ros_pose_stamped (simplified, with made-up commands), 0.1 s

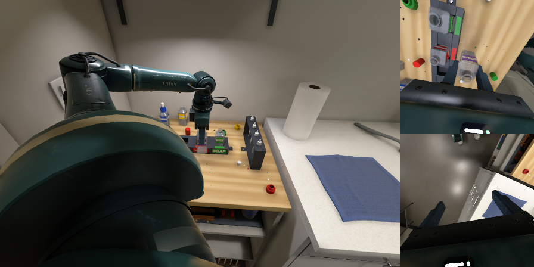R 401 -111 1240, 0 0 -100, 0 100 0, 110. L 336 516 1003, -1 0 -100, -55 -84 0, 39. Base. Head 60 38. Camera 73 75 1416, 40 68 -61, 87 -50 0
right_pose: {position: {x: 0.4014, y: -0.1112, z: 1.2395}, orientation: {x: 0.001, y: 1.000, z: 0.001, w: 0.000}}
right_gripper: {position: 0.1100}
left_pose: {position: {x: 0.3365, y: 0.5164, z: 1.0028}, orientation: {x: -0.958, y: 0.286, z: 0.003, w: 0.002}}
left_gripper: {position: 0.0391}
base: {forward: 0.0000, left: 0.0000, turn_left: 0.000}
head: {pan: 1.046, tilt: 0.658}

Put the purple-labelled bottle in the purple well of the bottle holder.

right_pose: {position: {x: 0.4016, y: -0.1112, z: 1.2393}, orientation: {x: 0.001, y: 1.000, z: 0.001, w: 0.000}}
left_pose: {position: {x: 0.3117, y: 0.5574, z: 1.0098}, orientation: {x: -0.958, y: 0.286, z: 0.004, w: 0.002}}
left_gripper: {position: 0.0361}
base: {forward: -0.0001, left: 0.0000, turn_left: 0.000}
